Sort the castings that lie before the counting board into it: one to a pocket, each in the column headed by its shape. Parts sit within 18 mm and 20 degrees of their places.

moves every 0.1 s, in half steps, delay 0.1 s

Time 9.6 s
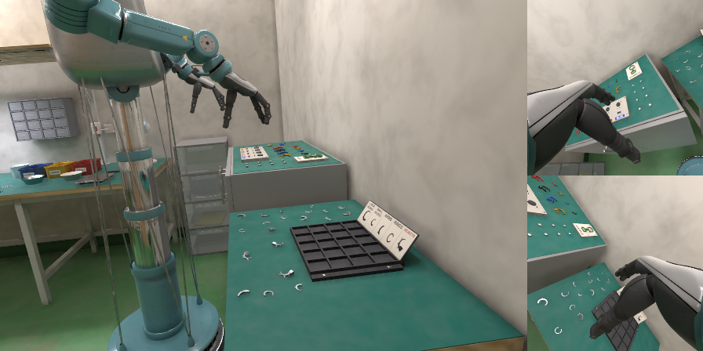C513 R487514473500600500591500542096t515488623i521606624m504606625e407443426 L447503553500600500409500458096t515512623i521394624m504394625e380462601

hold
Lm500502500
Li498500500m500519499
Li496500500m500544485
Li495500500m501554462
Lm502539457
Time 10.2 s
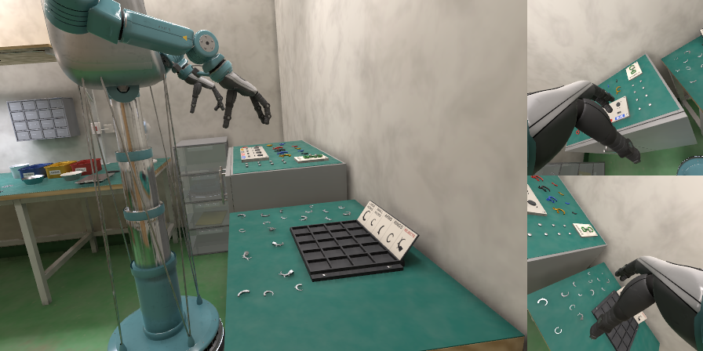C513 R487514473500600500591500542096t515488623i521606624m504606625e407443426 L447503553500600500409500458080t515512623i517394624m505440608e380462601

Li498500500m502516470
Lm501504488
Lm500501494
Lm500500495
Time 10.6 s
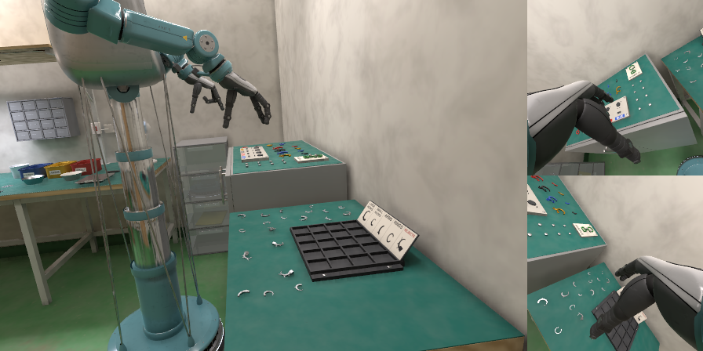C513 R487514473500600500591500542096t515488623i521606624m504606625e407443426 L447503553500600500409500458072t515512623i516395624m506456578e380462601

Rm500498500
Ri498500500m500481499 Lm500500499
Ri496500500m500456485
Ri495500500m501446462
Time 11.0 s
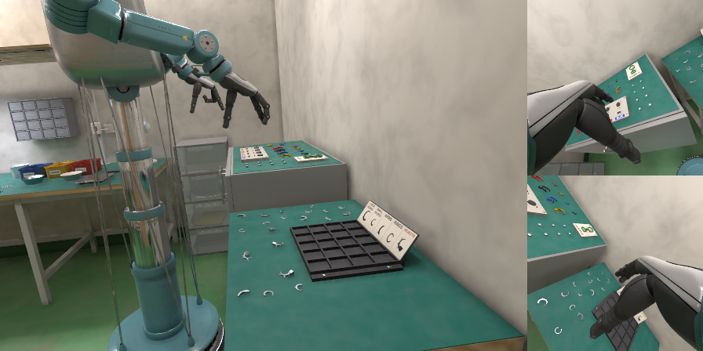C513 R487514473500600500591500542091t515488623i519605624m504582622e407443426 L447503553500600500409500458072t515512623i515394624m506456574e380462601

Rm502461457
Ri498500500m502484470
Rm501496488
Rm500499493
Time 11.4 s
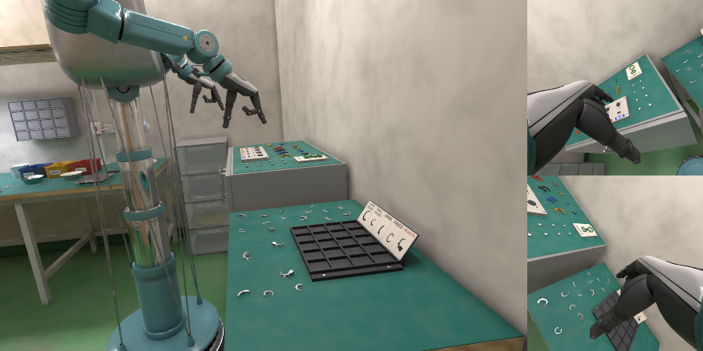C513 R487514473500600500591500542072t515488623i516605624m506544579e407443426 L447503553500600500409500458072t515512623i515394624m506456574e380462601

hold
Rm500500497 B500497499
B499490495
B498481491
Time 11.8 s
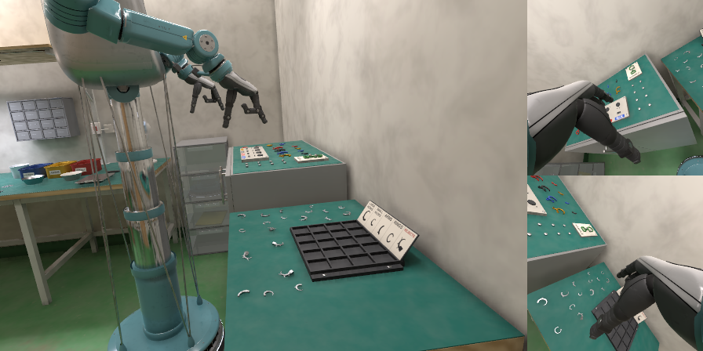C513 R487513472500600499591500541072t515488623i516606624m506544575e407443424 L448503552500600500409500459072t515512623i515394624m506456574e381462599

B498471486
B497462482
B496454478
B495447475
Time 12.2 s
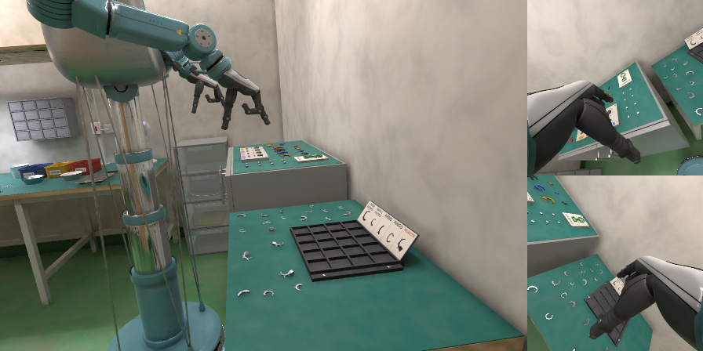C513 R489513451500600500593500536072t515488623i516606624m506544574e406443408 L454503533500600500407500464072t515512623i515394624m506456574e389462584

B494441473
B493438471
B493435469
B493434468
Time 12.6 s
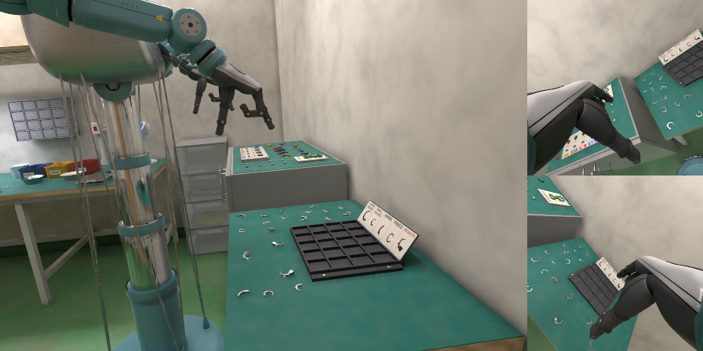C513 R490514415500600500596500528072t515488623i515606624m506544574e403443380 L462503499500600500404500472072t515512623i515394624m506456574e402462557

B493434468
B493435469
B494438470
B494442472
